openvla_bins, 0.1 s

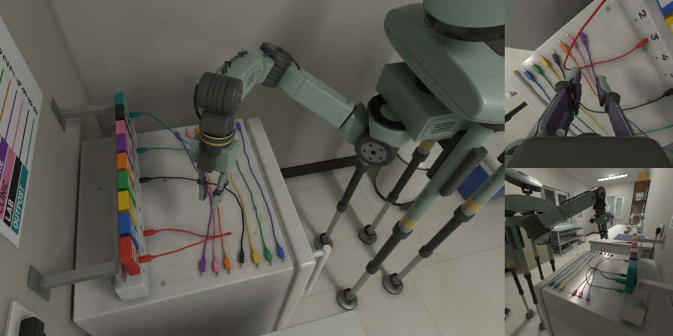R -93 60 769, -14 78 61, -93 -32 19, 22. Base. Camera 821, 5 -62 -78

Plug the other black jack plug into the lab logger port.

142 138 121 128 117 115 47 128 128 128
